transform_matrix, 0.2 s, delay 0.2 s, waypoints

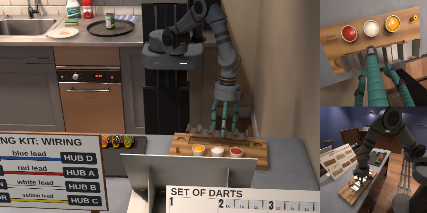R 534 290 958, 19 -5 -98, 42 -90 13, 79. Base. Camera 2099 204 1917, -87 -10 -48, -10 100 -3
matrix: 0.889 0.415 0.191 0.534 0.431 -0.901 -0.049 0.290 0.152 0.126 -0.980 0.958; gripper: 0.079
base: 0.000 0.000 0.000

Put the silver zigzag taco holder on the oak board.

matrix: 0.888 0.417 0.192 0.531 0.432 -0.901 -0.043 0.296 0.155 0.121 -0.980 0.941; gripper: 0.070
